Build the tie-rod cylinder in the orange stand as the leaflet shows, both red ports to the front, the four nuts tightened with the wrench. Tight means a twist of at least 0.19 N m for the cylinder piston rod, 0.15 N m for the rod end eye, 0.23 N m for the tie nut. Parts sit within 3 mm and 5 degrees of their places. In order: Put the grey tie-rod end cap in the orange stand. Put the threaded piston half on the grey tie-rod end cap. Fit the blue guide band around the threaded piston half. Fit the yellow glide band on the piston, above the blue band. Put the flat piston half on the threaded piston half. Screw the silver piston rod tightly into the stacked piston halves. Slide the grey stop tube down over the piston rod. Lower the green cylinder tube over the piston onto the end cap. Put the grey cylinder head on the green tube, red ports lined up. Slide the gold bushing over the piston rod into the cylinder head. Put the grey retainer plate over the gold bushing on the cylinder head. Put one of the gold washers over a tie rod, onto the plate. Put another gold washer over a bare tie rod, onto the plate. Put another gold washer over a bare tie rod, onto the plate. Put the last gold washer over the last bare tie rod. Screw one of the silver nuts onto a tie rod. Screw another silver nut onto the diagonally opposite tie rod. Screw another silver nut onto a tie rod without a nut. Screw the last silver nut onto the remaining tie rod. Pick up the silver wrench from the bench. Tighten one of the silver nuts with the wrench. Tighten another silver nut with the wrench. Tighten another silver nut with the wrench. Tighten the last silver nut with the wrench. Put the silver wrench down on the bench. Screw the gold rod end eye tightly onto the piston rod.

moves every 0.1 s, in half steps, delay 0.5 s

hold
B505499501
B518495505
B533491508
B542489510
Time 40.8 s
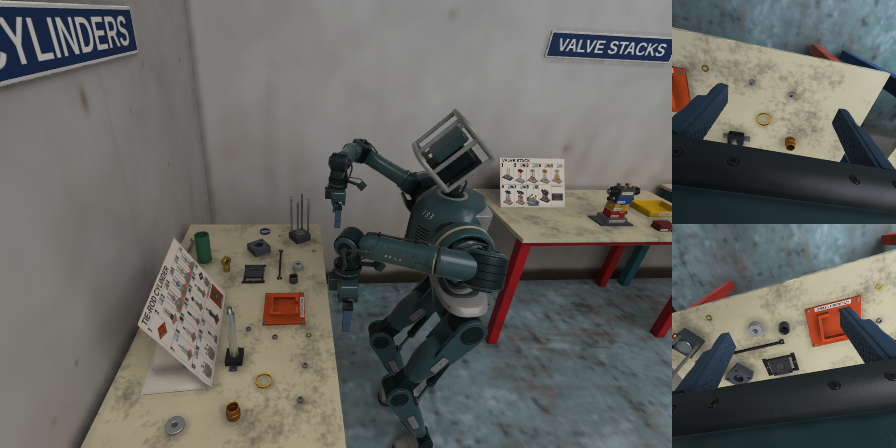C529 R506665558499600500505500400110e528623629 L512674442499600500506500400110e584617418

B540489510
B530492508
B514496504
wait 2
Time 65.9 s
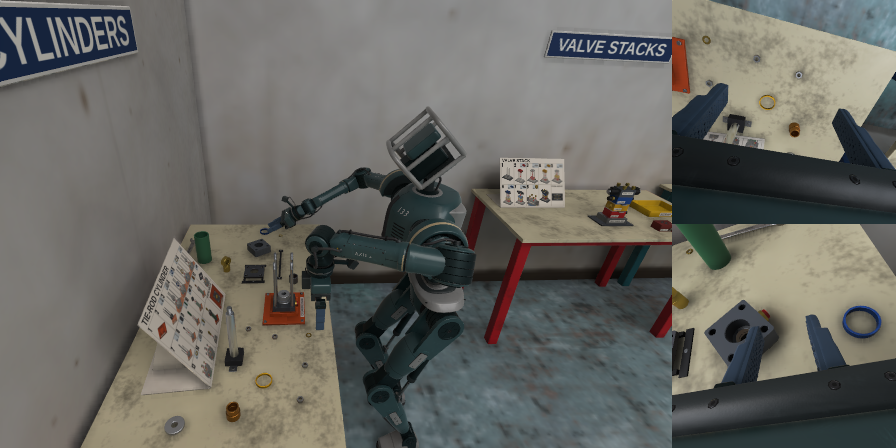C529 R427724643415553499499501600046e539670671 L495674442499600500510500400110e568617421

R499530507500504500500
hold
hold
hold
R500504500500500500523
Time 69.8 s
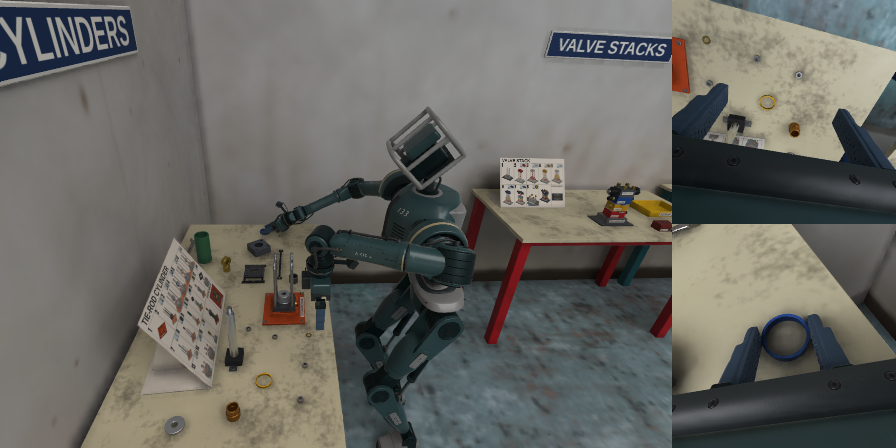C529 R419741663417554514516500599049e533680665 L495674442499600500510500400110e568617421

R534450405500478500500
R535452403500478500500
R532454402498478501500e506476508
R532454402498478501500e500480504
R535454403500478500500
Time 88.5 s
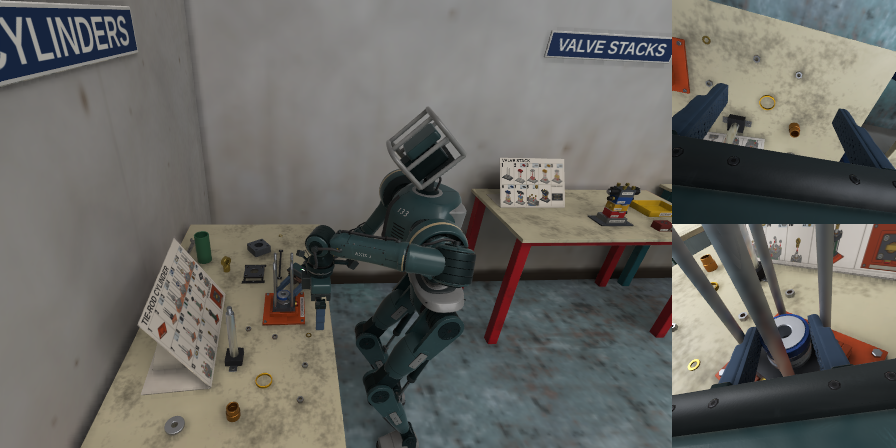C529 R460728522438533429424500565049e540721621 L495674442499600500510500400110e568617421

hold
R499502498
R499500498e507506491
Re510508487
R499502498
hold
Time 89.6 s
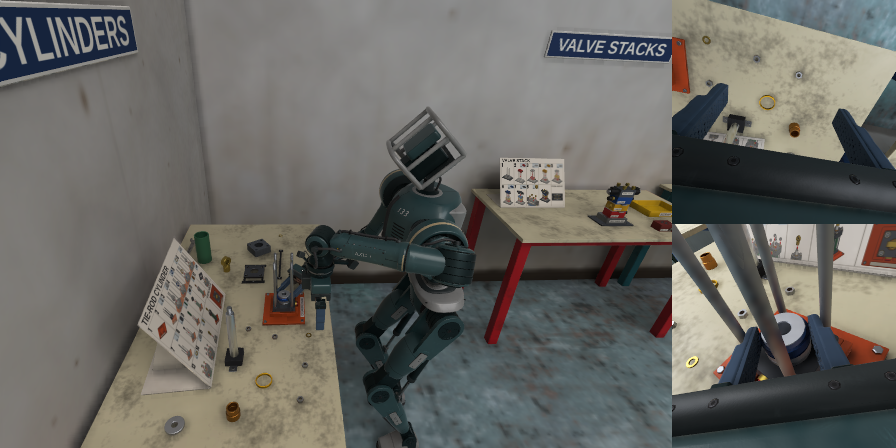C529 R460729522438532428424500565049e543723618 L495674442499600500510500400110e568617421

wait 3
R508496510
R517490519
R527484532
R538478543
R552472556
R557470569501500497500
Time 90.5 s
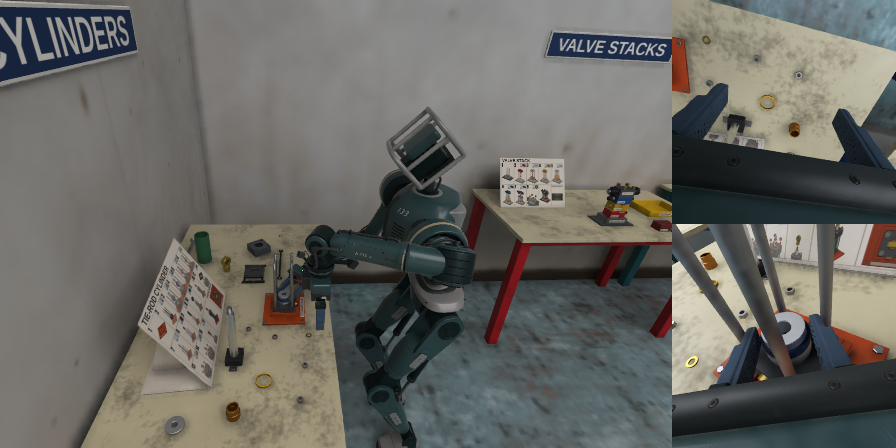C529 R460729522438532428424500565052e543723618 L495674442499600500510500400110e568617421

R549476579510500492500
R532486586519500483500
R513498592526498478500
R501506595527498476500
R495508596529500475500
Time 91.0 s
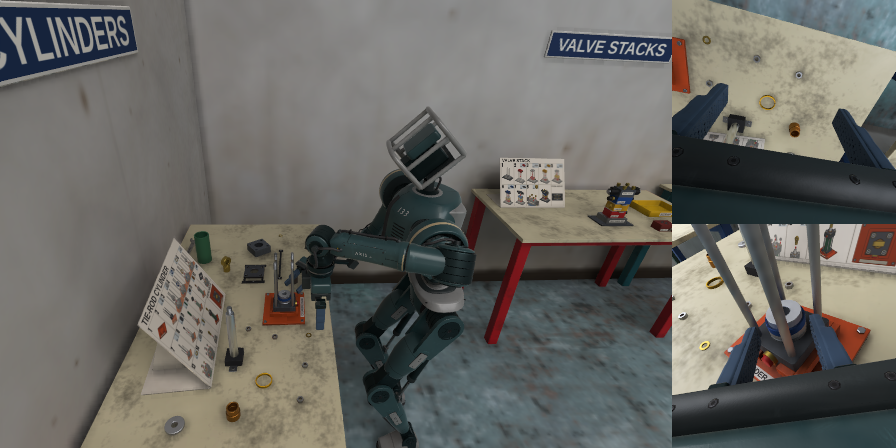C529 R470724534438533429424500565052e553722632 L495674442499600500510500400110e568617421

R491508597530500474500
R492510599530500474500
R492510599529500475500
R492510599529500475500
R492508599529500475500
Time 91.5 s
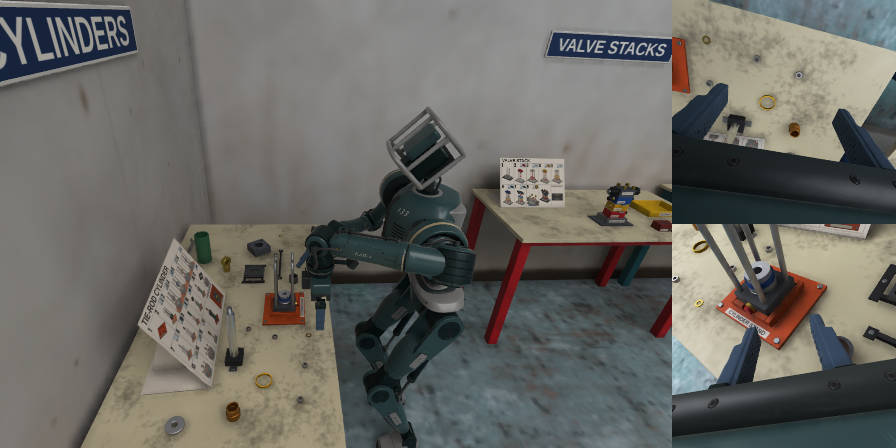C529 R476722556445554436424500565052e551712649 L495674442499600500510500400110e568617421

R492508599529500475500
R492508601530500474500
R494506600530500474500
R494504598529500475500
R494506600529500477500
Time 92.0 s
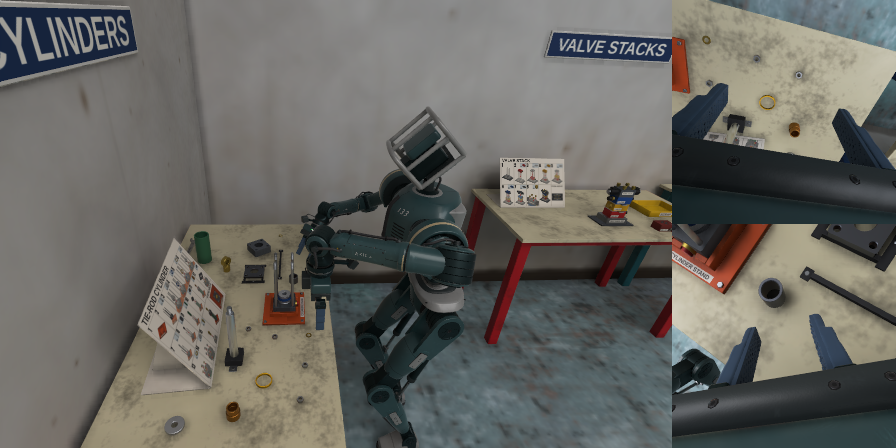C529 R474724586463582457424500565052e545693664 L495674442499600500510500400110e568617421

R494506598529500477500
R495502587527500478500
R495502571523500482500
R497502540513500490500
R499500513
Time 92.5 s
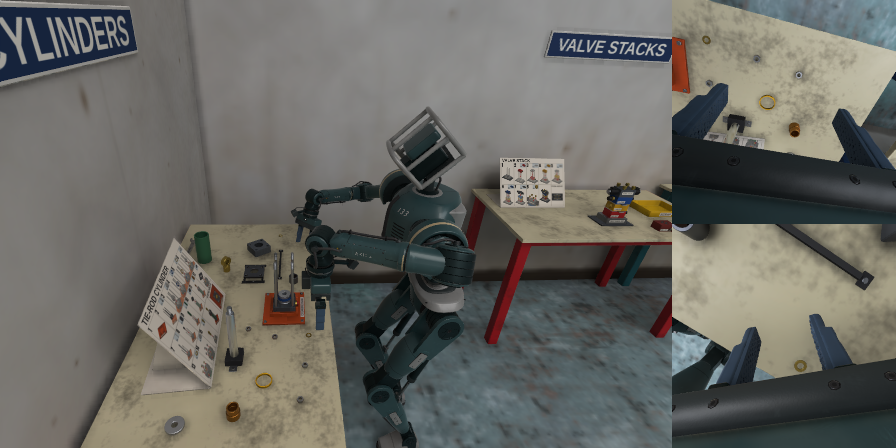C529 R472725611482596479424500565052e542685667 L495674442499600500510500400110e568617421

hold
R500500500500500500500
hold
B501503500
B502508500
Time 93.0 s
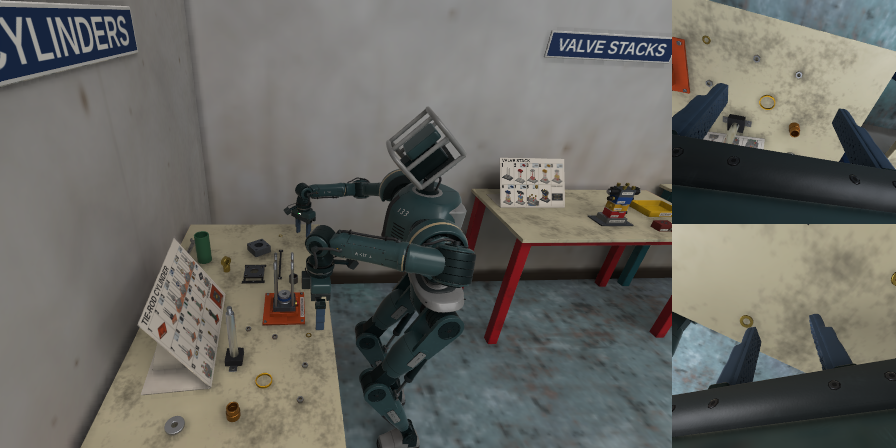C529 R471726632500600500424500565052e537681666 L495674442499600500510500400110e568617421

B504513500
B507518500
B509522500
B510526500
B511530500
B512533500
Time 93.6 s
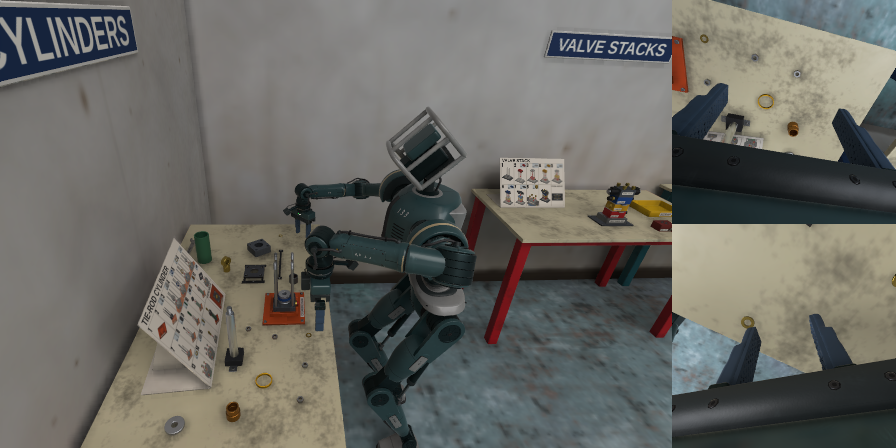C529 R470726629500600500424500565052e537681663 L495673439499600500510500400110e567617418

B512534500
B513535499
R500500500 B513536499
B513536500
B512534500
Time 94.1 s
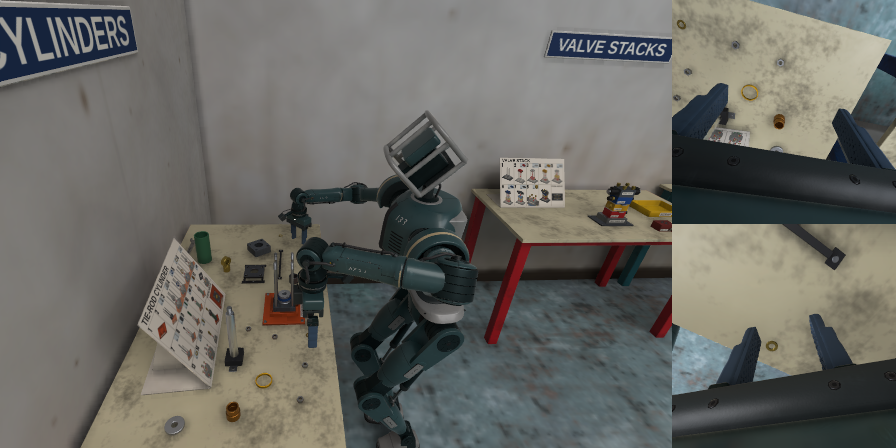C529 R466726613500600500424500565052e532681648 L491673424499600500510500400110e563617403

B512532500
B511529500
B510526500
B508522500
B506517500
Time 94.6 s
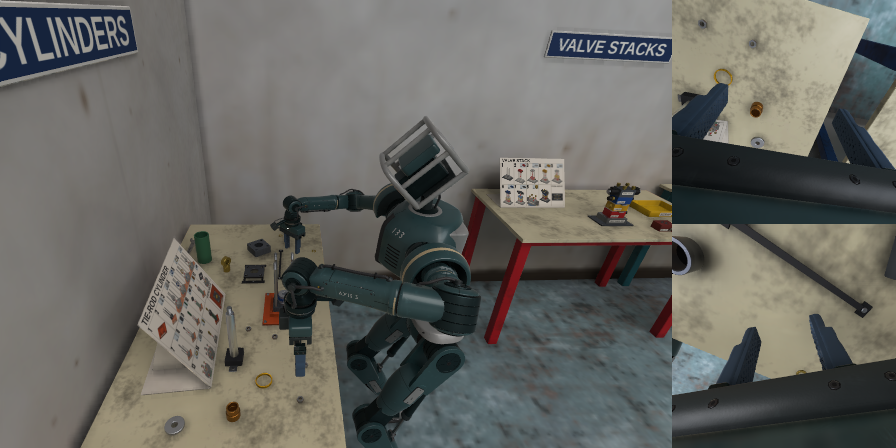C529 R461726593500600500424500565052e527682628 L485674404499600500509500400110e558617383

B504512500
B503507500
hold
hold
hold
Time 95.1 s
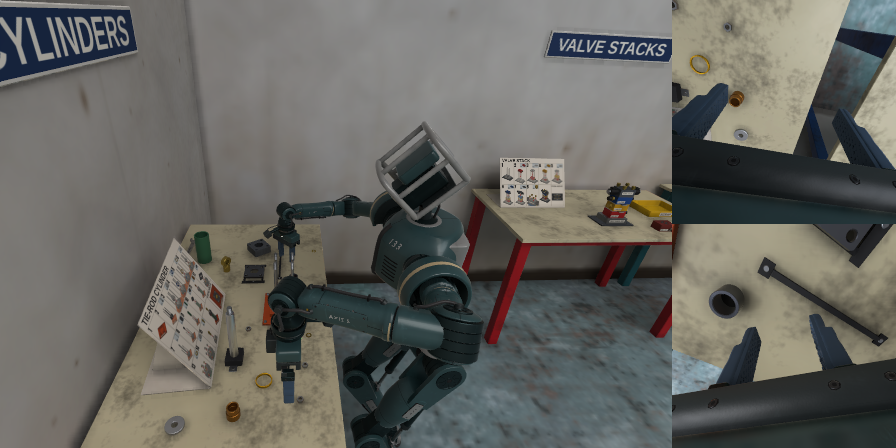C529 R457726579500600500424500565052e524682614 L482674390499600500509500400110e554617369

hold
hold
hold
L502500499
L504500494500498500500
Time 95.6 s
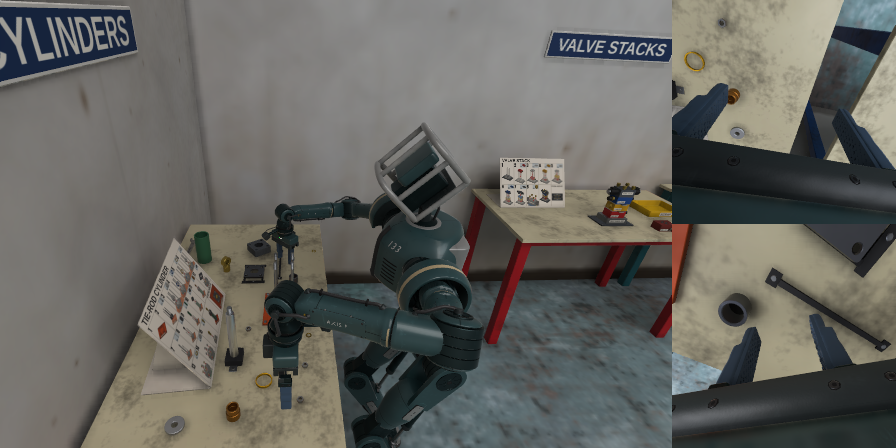C529 R457726578500600500424500565052e523682612 L481673388499600500509500400110e553617367

L506500489503498501500
L509500485503496501500e515506494
L511502480503494501500e519504494
L513504479505494502500e525508492
L516506476508494503500e528516488
L520508474508494503500e531520487
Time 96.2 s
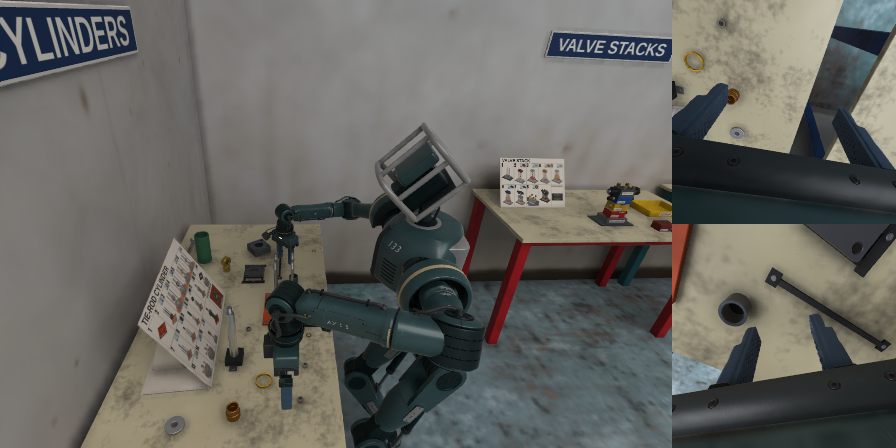C529 R457726578500600500424500565052e523682612 L482674387499600500510500401110e555618366

L520510476510494502500e531522487
L521514478510494502500e531526487
L520518481512494504500e531532487
L520522485514496503500e531538487
L518526490517498504500e527544487
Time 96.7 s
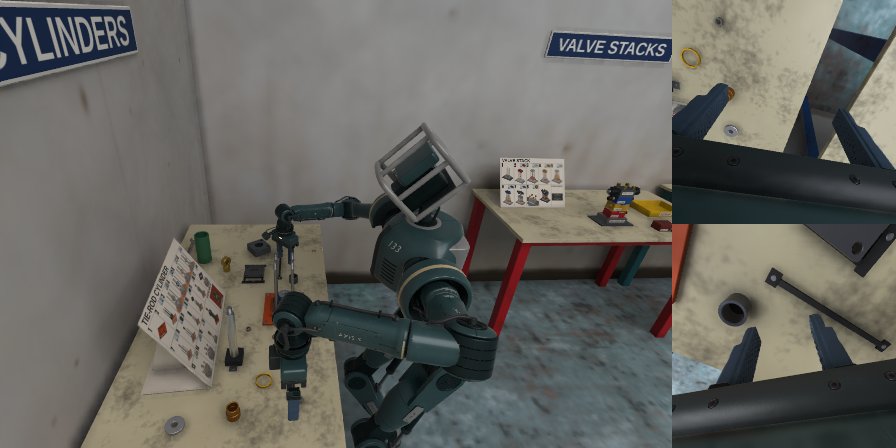C529 R457726578500600500424500565052e523681612 L485675382497600505515506401110e562622363

L514530498519500503500e525548487
L511534506519502503500e517552489
L505536517519504503500e509556490
L499536529519508505500e505558491
L494536537521512504500e495560493
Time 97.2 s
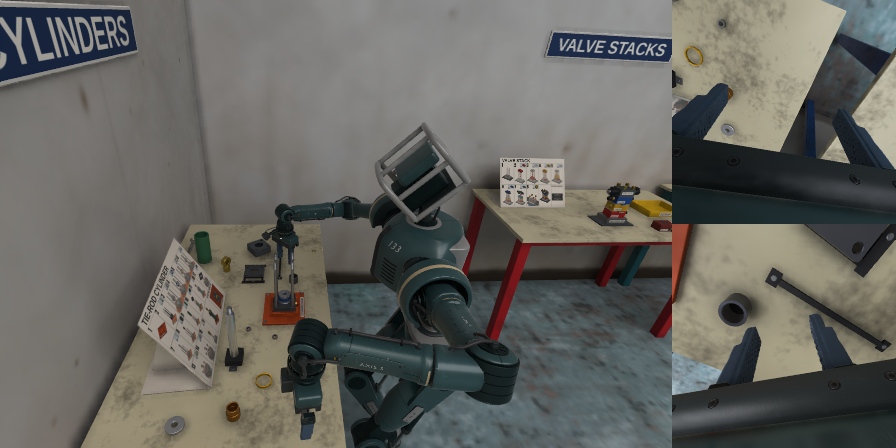C529 R457726578500600500424500565052e523682612 L491679377493599516519517403110e569629360

L488534548521516504500
Re500502500 L484532559521518504500e476558499
L479526568520522507500
L474520583519528509500e454546504
L473518585516530506500e447542507
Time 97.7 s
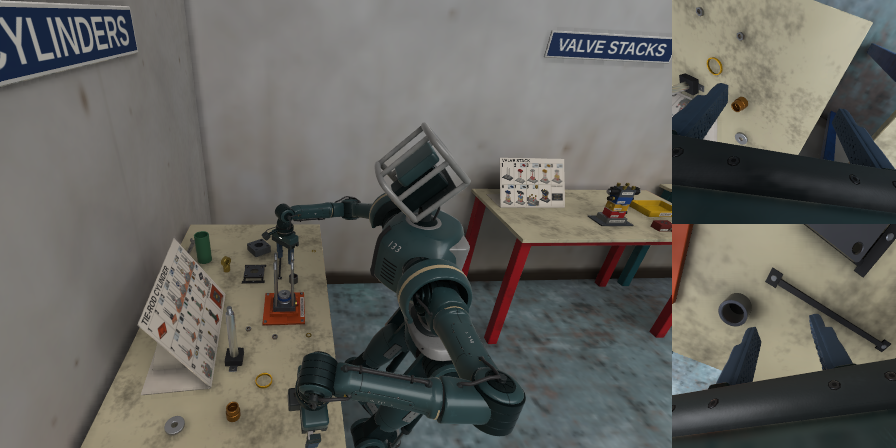C529 R457726578500600500424500565052e523682612 L493688380490594534515535408110e573644357

L476514582510530504500e439532510
L478514581506534504500e432524513
L482514577500536504500e429514517
L486516569494538502500e431508521
L491520560489538500500e426498525
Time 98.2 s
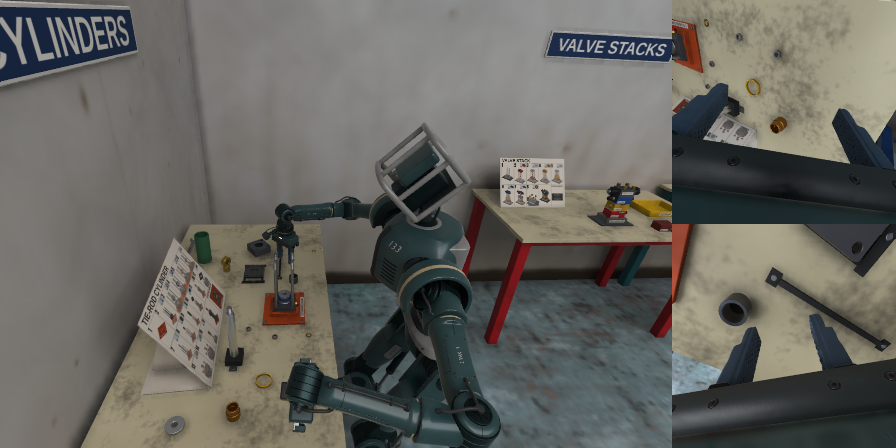C529 R457726578500600500424500565052e523682612 L487696399495584554492553416110e561662358

L492524549485538500500e428488526
L493524535478536500500e433476526
L492520523474536500500e439466526
L493516514472534501500e443464528
L493512505471532499500e446464531
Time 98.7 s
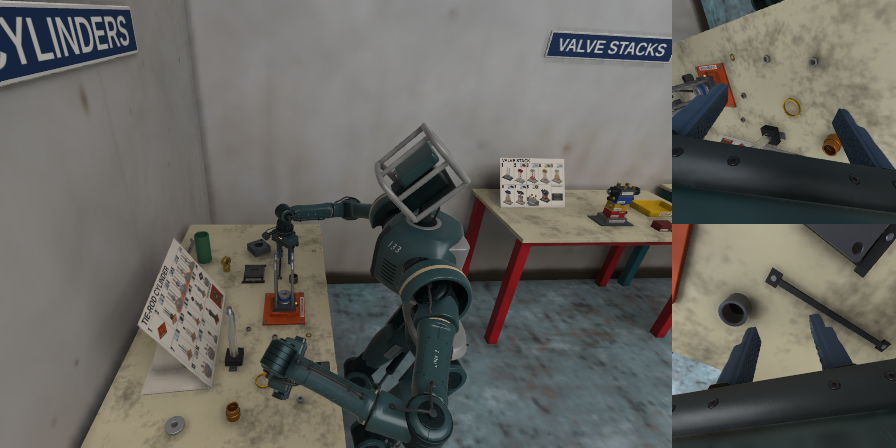C529 R457726578500600500424500565052e523681612 L481700420512584553463553424110e541665363

L491508495470528500500e452460531
Re500500500 L488504488470526502500e460456530
L489498483470524502500e468454527
L488494477470522500500e472452527
L487490475470518502500e475454528
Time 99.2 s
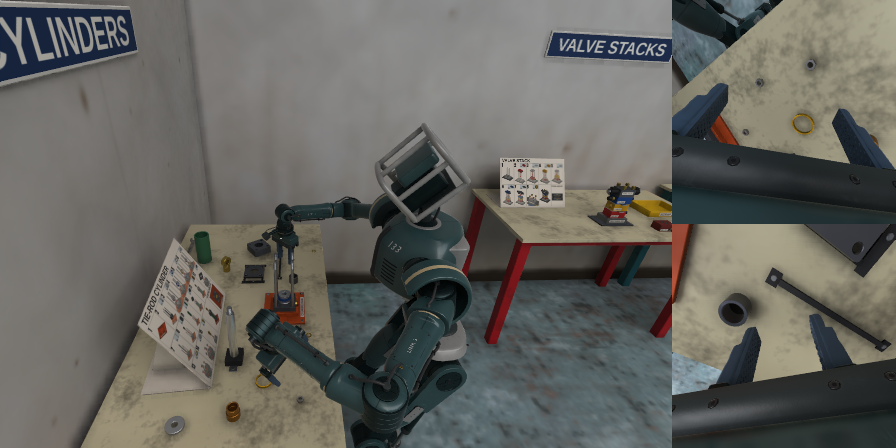C529 R457726578500600500424500565052e523682612 L479706428526593526438537430110e524657370

L487486473472516501500e479462526
L487484473475514502500e482462525
L487484475477510501500e489464520
L490484476479508502500e491468519
L491486480483506501500e494474516
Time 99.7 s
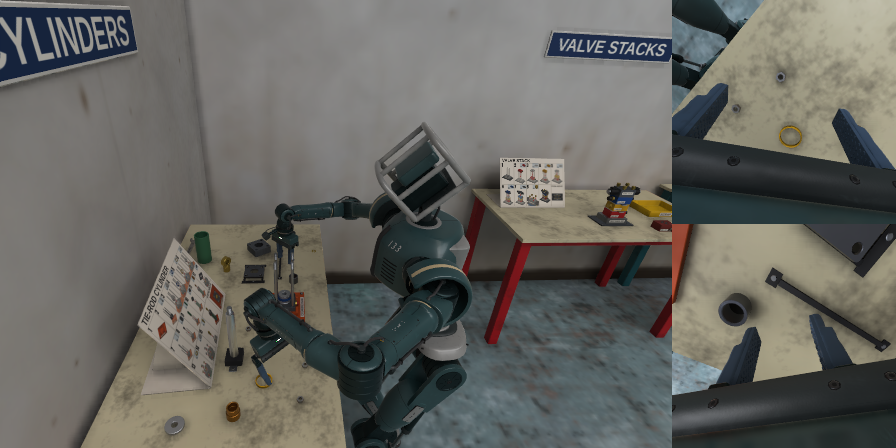C529 R457726578500600500424500565052e523682612 L476706423529595492423518439110e515644378

L493488483487506501500e495480513
L495490487490504502500e497486508
L497494493494502500500e498492505
hold
hold
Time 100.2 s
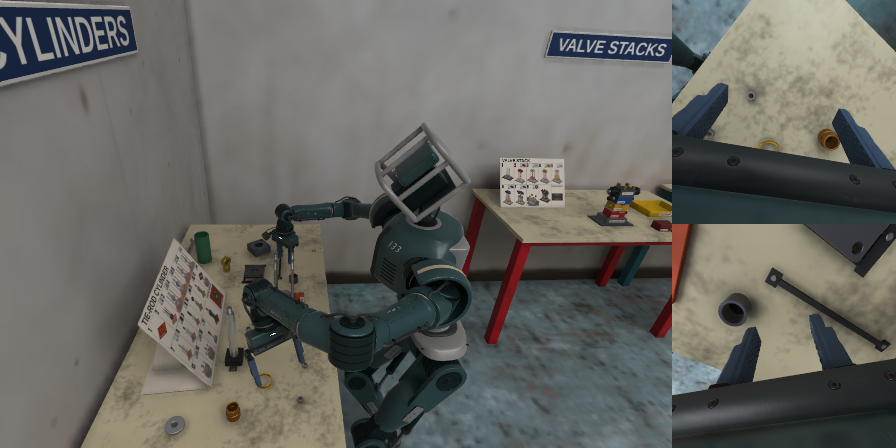C529 R457726578500600500424500565052e523682612 L473702416525591468417504445110e512635384

hold
L492516516492522497460
L483534533484544492460
L476546545476556490463
L472550547474562494500e448514578
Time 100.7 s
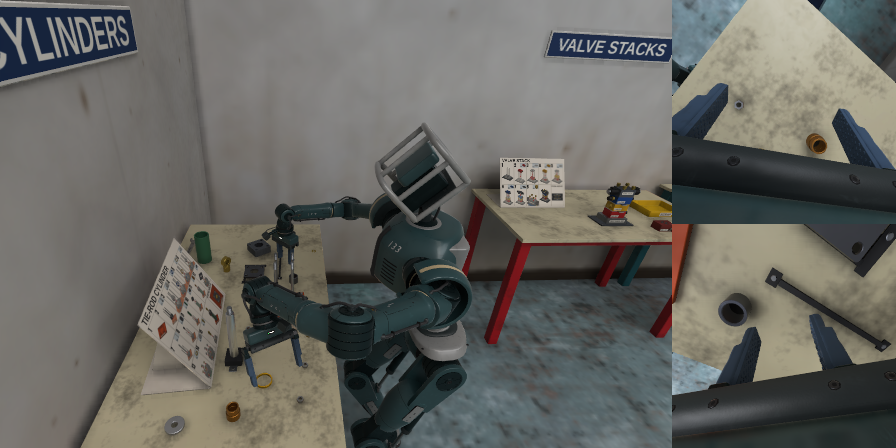C529 R457726578500600500424500565052e523682612 L472700414524589461415500447110e512633385

L469552550472566496500e454514582
L468550553472566501500
L469552554474566505500
L468554553473566507500
L469556550474564511500
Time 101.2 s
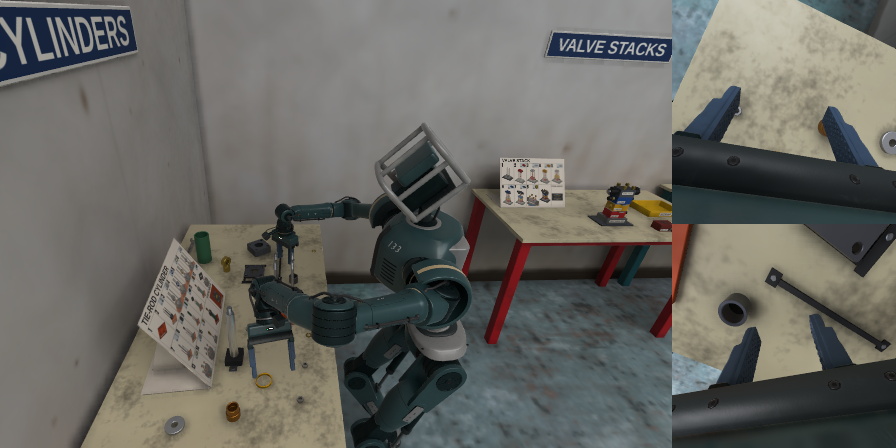C529 R457726578500600500424500565052e523682612 L468708421513581443402500478082e504636394

L472556547479560513500
L481552532487542510500
L491544515493522505500e496546510
L497526503497510503500
hold
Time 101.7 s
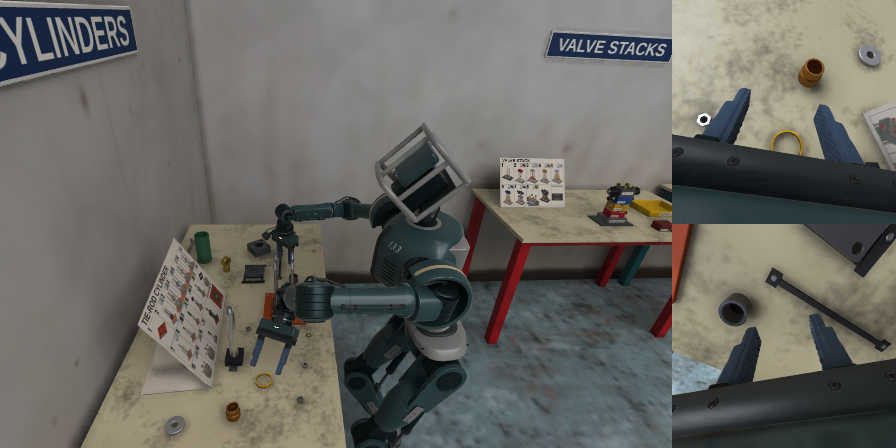C529 R457726578500600500424500565052e523682612 L459722435469562428408500540068e494642416

hold
L500500500
L500504500
L502518504499498498500
L503534507
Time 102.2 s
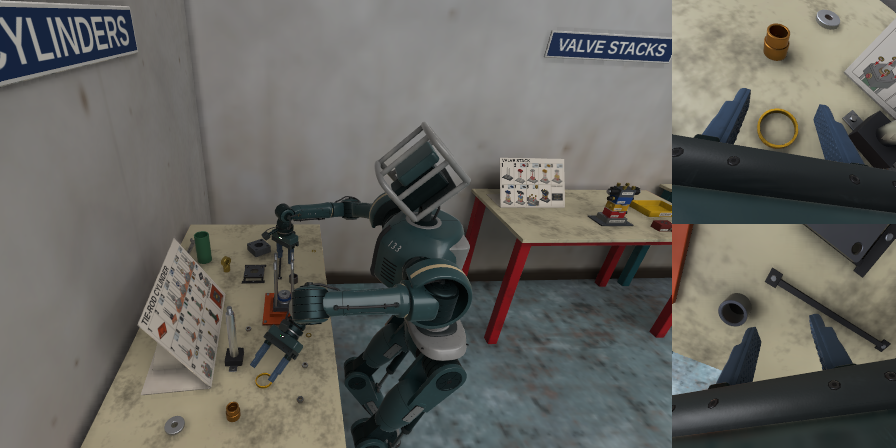C529 R457726578500600500424500565052e523681612 L455733441446553434423500564068e491652424

L502538506
L501530502e502530499
L500516500e502522495
hold
hold
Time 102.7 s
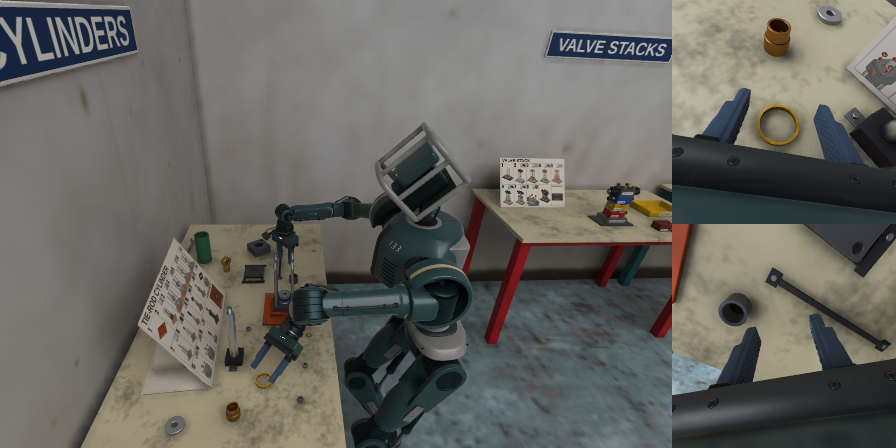C529 R457726578500600500424500565052e523681612 L455737442447553434422501563068e491655426

hold
L500500500502500499497
hold
L500500500500500500497
hold
L500500500500500500497
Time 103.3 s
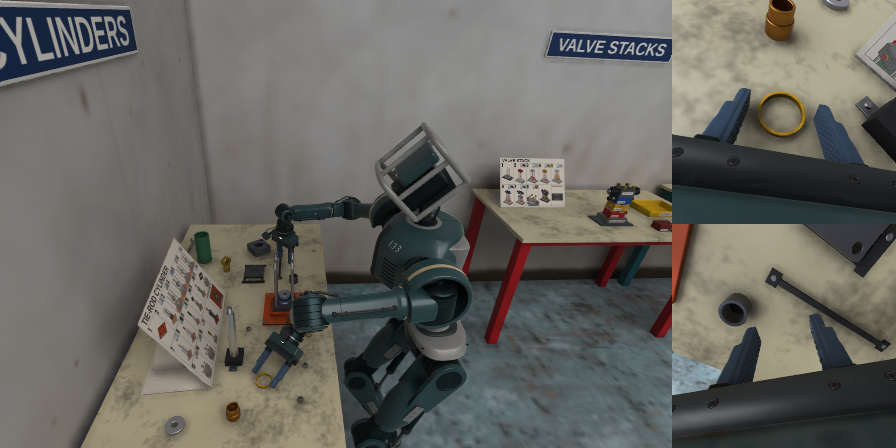C529 R457726578500600500424500565052e523681612 L455741442447553434422501563068e491660426

hold
L500500500500500500497
hold
L500500500500500500497
hold
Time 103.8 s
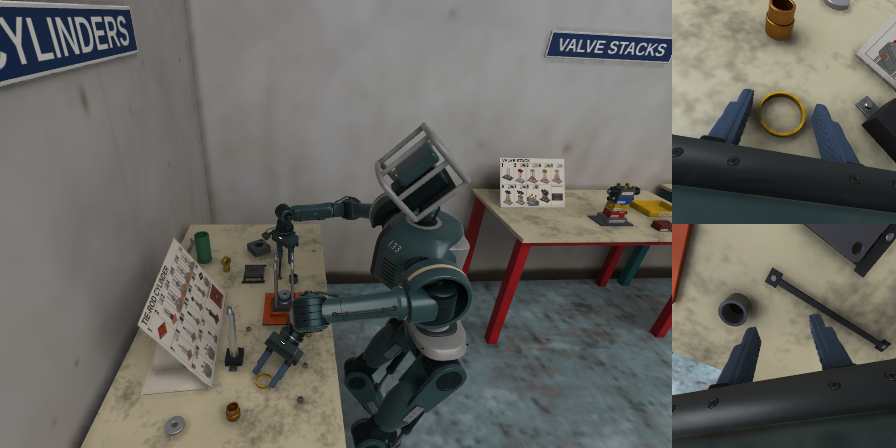C529 R457726578500600500424500565052e523681612 L455741442447553434422500563058e491659425

L500500500500500500497
hold
L500500500500500500497
hold
hold
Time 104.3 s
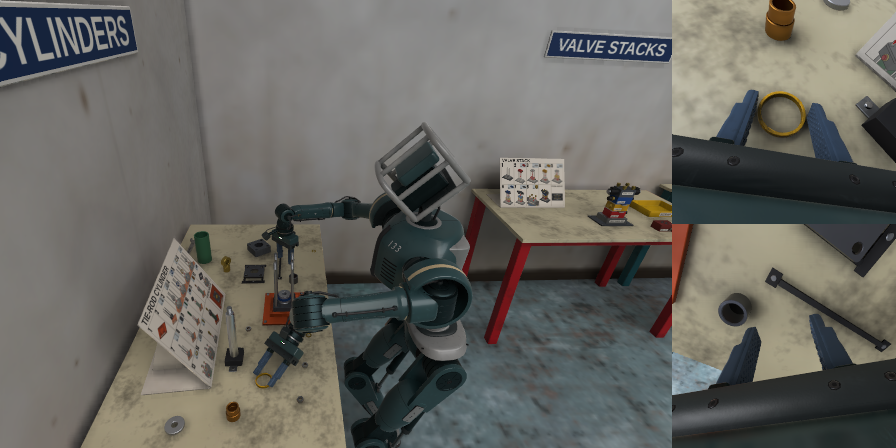C529 R457726578500600500424500565052e523681612 L455741442447553434422500563052e491659425

hold
L499474503500506500500
L499444509500516500500
L499424524500530500500
L501414539500542500500
L504412555500548500500
L508416566500550500500e514418496
L509422574500550500500e516424502
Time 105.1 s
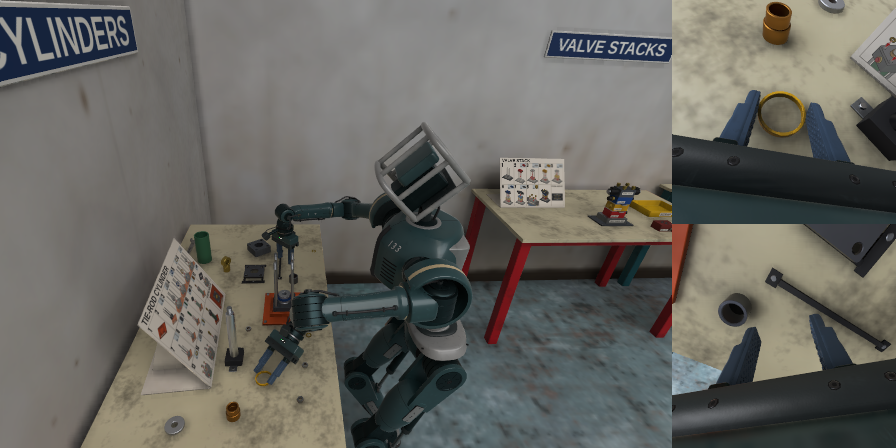C529 R457726578500600500424500565052e523681612 L455735443443553437426500567049e491654423

L512428580500550500500e518434501
L514432585500550500500e519440503
L517434586502550499500
L518436590502548499500
L518438590500548500500
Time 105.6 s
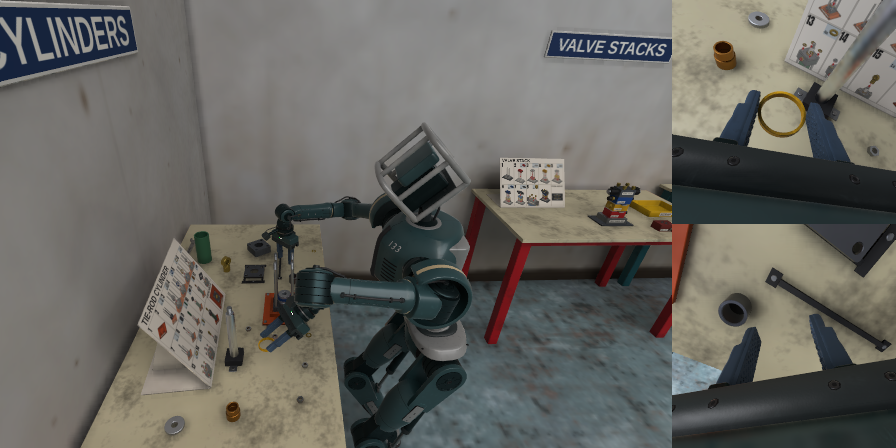C529 R457726578500600500424500565052e523682612 L457712459422553468463500593049e494633421

L519438592500550500500
L521438591502550499500
L524440592502550499500
L523442590500550500500
L523454586500548500500
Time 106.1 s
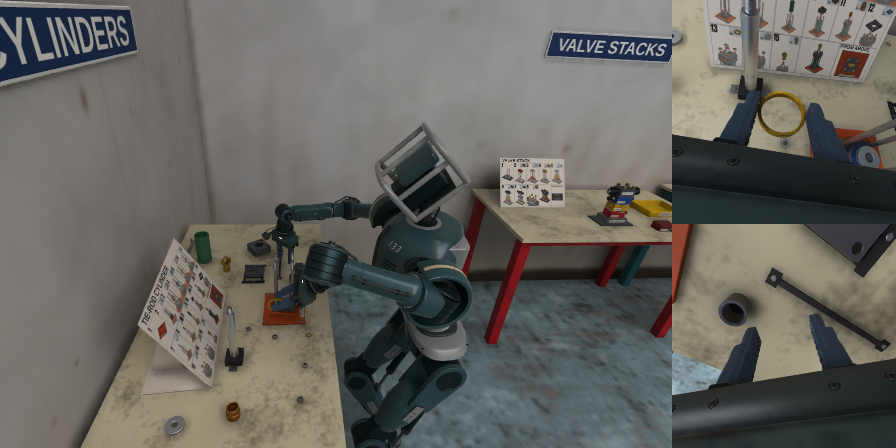C529 R457726578500600500424500565052e523682612 L461696481416554504504500600049e499620421

L521472576502540499500
L514502548502526499500
L504526520500512500500
L500522504
L500508500
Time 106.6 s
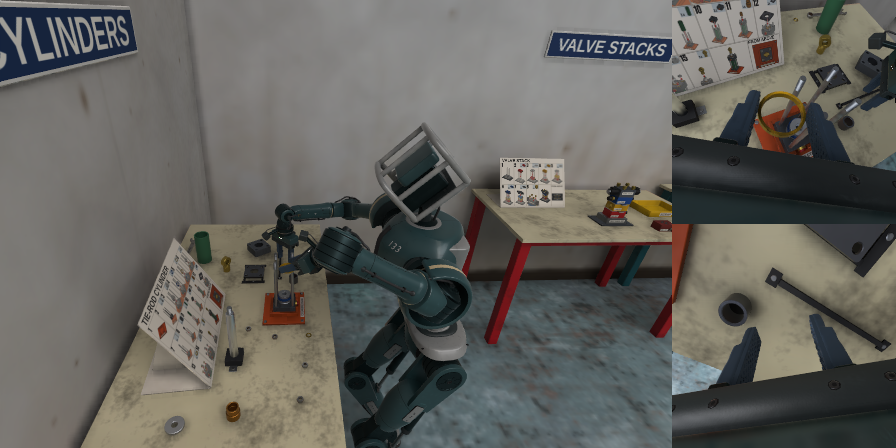C529 R457726578500600500424500565052e523682612 L468678508428554545553501585049e505609420

hold
hold
L482502519
L466502538502500499500
L463504546
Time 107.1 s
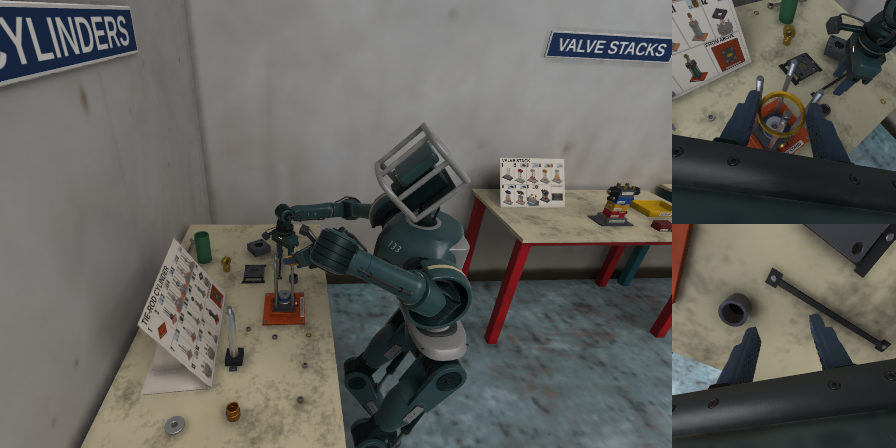C529 R457726578500600500424500565052e523682612 L470681515435554553563501577049e503612421

L469502539501500502500
L481506523
L491512510
L497518503
L500522500
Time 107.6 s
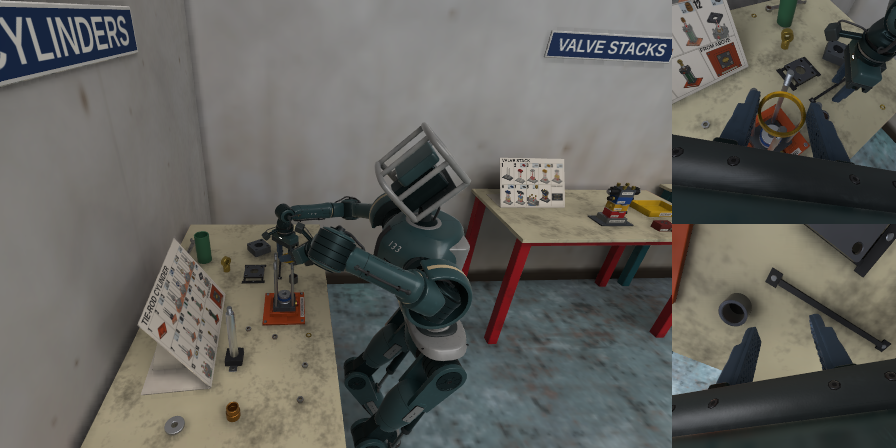C529 R457726578500600500424500565052e523682612 L464681522435554554563500577049e501614427

L502528499
L500532500
L500522500
hold
hold
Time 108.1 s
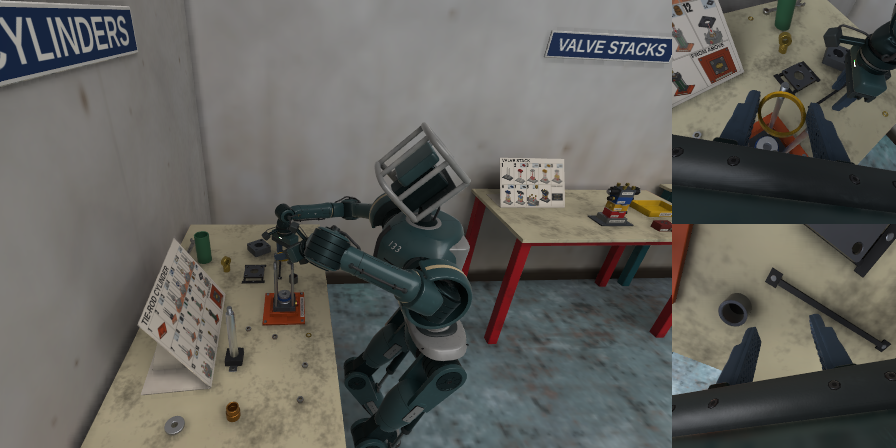C529 R457726578500600500424500565052e523682612 L461684525434553554563500577049e499617431

hold
L500528500
L500558500
L500578500
L498584501
L500586500e483568511
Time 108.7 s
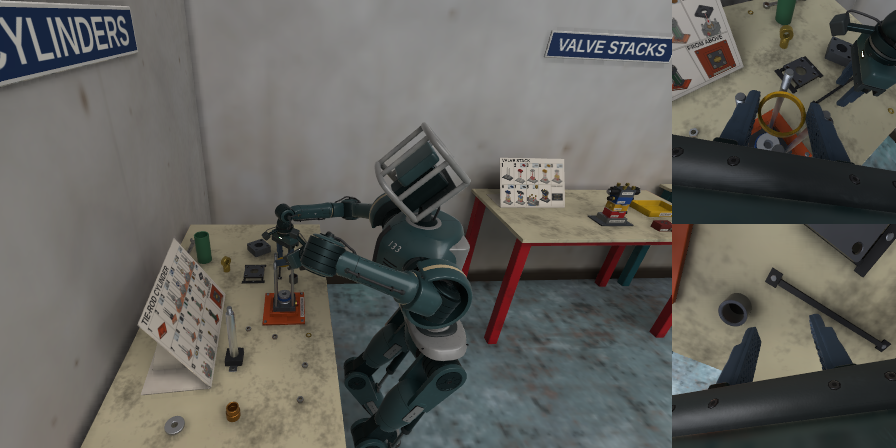C529 R457726578500600500424500565052e523682612 L461689525434553554563500577049e497621431

L500584500e488564512
L500572500
L500556500
L502530499
hold
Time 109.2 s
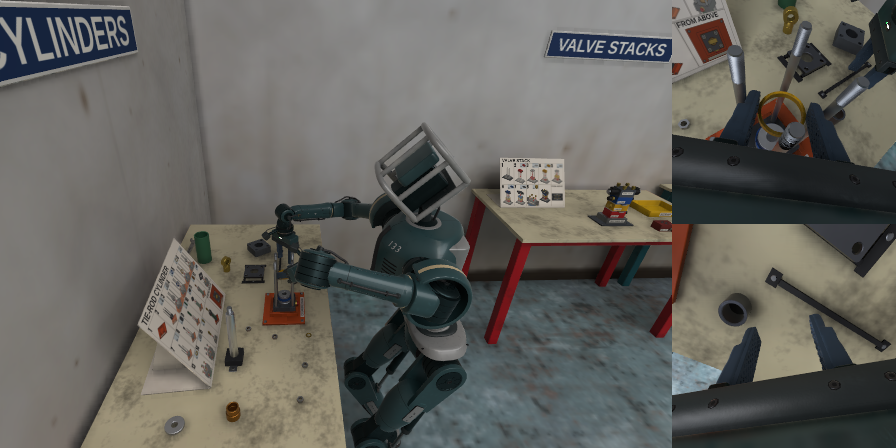C529 R457726578500600500424500565052e523682612 L461705525434553554563500577049e493634433

hold
L500500500
hold
L500504500500502500500
L500508500
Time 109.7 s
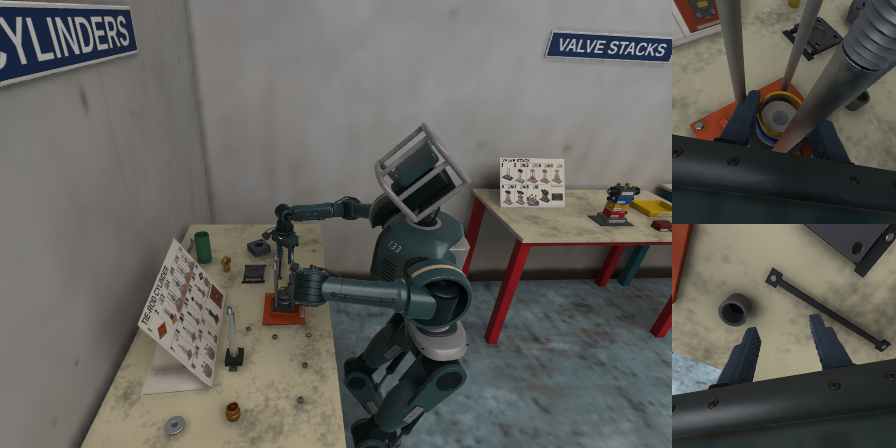C529 R457726578500600500424500565052e523682612 L461722525434553554563500577049e491648436

L499510498
L499510498
L500512500
L500512500
hold
hold
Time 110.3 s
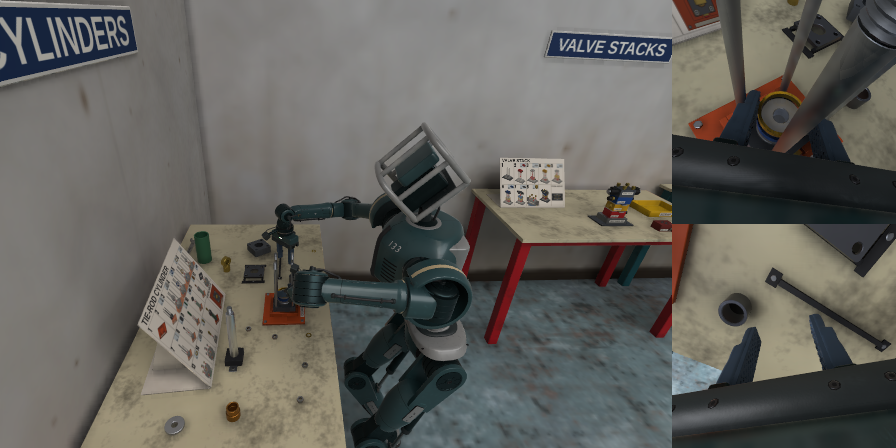C529 R457726578500600500424500565052e523682612 L461723525435553554564500577049e491649435

L500504500500500500503
hold
hold
hold
hold
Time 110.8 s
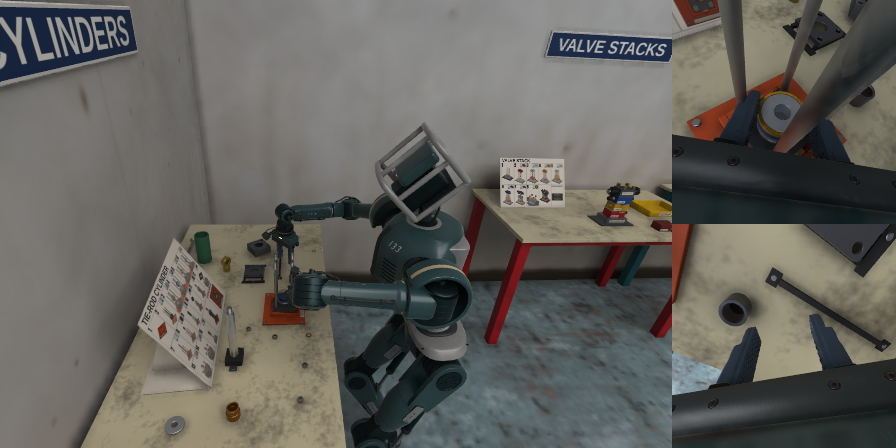C529 R457726578500600500424500565052e523682612 L461725525434553554564500577049e490651435

hold
L508494492
L517486484
L527476476
L535470470
L548460460
L556454448
L540458435499498498500
